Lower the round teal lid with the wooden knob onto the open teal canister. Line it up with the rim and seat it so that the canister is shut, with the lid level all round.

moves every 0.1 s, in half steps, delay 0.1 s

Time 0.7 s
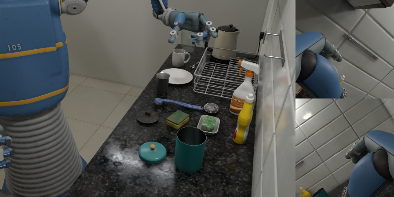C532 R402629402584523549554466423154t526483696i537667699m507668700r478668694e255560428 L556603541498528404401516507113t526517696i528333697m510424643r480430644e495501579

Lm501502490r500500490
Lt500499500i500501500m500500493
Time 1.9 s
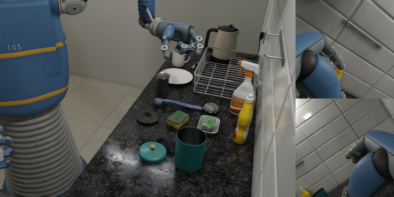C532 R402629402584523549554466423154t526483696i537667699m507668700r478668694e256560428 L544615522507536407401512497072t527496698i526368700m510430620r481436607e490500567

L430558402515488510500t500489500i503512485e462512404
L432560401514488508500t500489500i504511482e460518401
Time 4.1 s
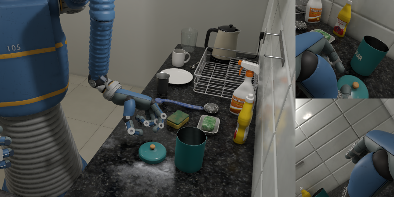C532 R402629402584523549554466423154t526483696i537667699m507668700r478668694e255560428 L508678468527564428406500465021t530458676i531392679m511430620r481435606e465536505

L502496503
L501494506
hold
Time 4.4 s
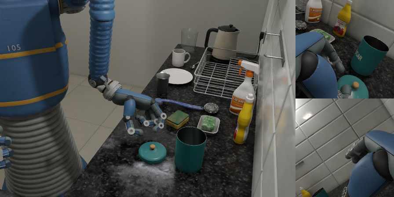C532 R402629402584523549554466423154t526483696i537667699m507668700r478668694e255560428 L508678468527564428406500465021t530458676i531392679m511430620r481435606e466536505

hold
hold
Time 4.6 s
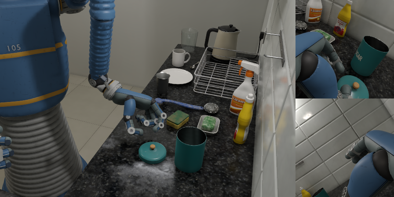C532 R402629402584523549554466423154t526483696i537667699m507668700r478668694e255560428 L508678468527564428406500465021t530458676i531392679m511430620r481435606e466535505

L503498501t500497500i500501500
L503500494t500496499
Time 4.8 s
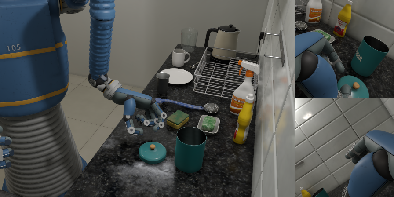C532 R402629402584523549554466423154t526483696i537667699m507668700r478668694e255560428 L509678468527564428406500465021t530458676i531392679m511430620r481435606e466535505

L507504484t500494499i501504499m500500497r500500498
L511512471t500499500i500501500m500499500r501500500
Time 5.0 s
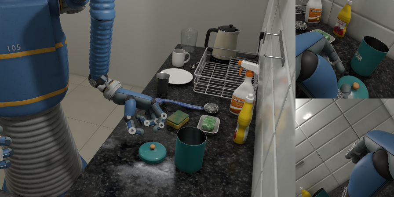C532 R402629402584523549554466423154t526483696i537667699m507668700r478668694e255560428 L509678468527564428406500465017t530455676i531393678m511430620r481435606e466535505

L517518461t500497499i501504498m500500498r500500498
L520526454t500494498i501507497m500501495r500500495e496528484
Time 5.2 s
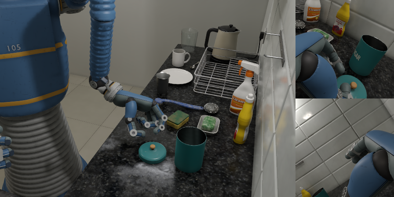C532 R402629402584523549554466423154t526483696i537667699m507668700r478668694e255560428 L510679465527564428406500466015t530453676i531394678m511430618r482435605e466536505

L520530454t500493498m500501495e495536482
L515530462t500502501i500499501m500500503r500500503
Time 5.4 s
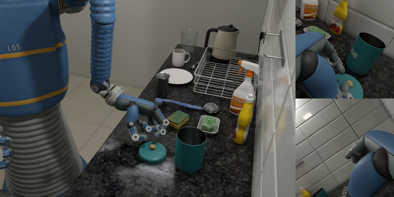C532 R402629401584523549554466423154t526483696i537667699m507668700r478668694e255560428 L512682461527564428406500466009t530449674i532399676m511430615r482435602e466538504

L511526471t500506502i499495503m500500504
L506520483m500500504
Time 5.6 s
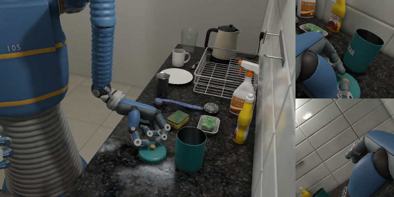C532 R402629401584523549554466423154t526483696i537667699m507668700r478668694e255560428 L513684458527564428406500465007t530448674i532400676m511431615r482435602e465541503

L504512491m500499502
hold
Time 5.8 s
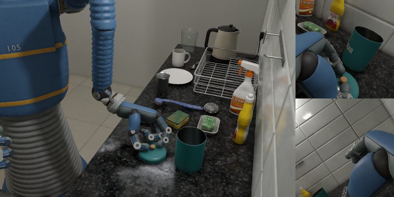C532 R402629401584523549554466423154t526483696i537667699m507668700r478668694e255560428 L514687455527564428406500465015t530454676i531396678m511431618r482435606e465543502

hold
L501500502
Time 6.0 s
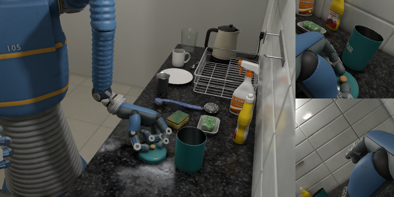C532 R402629402584523549554465423154t526483696i537667699m507668700r478668694e255560428 L514687455527564428406500465015t530454676i531395678m511430619r482435606e465544502

Lt499500501
Li500501500
hold
Lt499495500i500505500
hold
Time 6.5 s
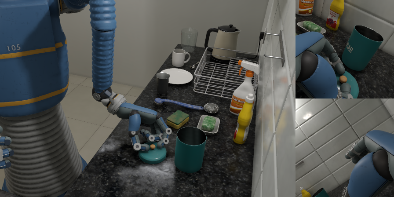C532 R402629402584523549554466423154t526483696i537667699m507668700r478668694e255560428 L514687455527564428406500466015t530454676i531396678m511430620r482435606e465544502

L501500502i500505500
Li501505500
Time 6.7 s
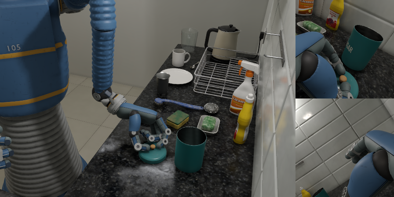C532 R402629401584523549554466423154t526483696i537667699m507668700r478668694e255560428 L514687455526564428406500466010t531450676i532400679m511430620r482435606e465544502

Li501505500
Lt499498500i501505500
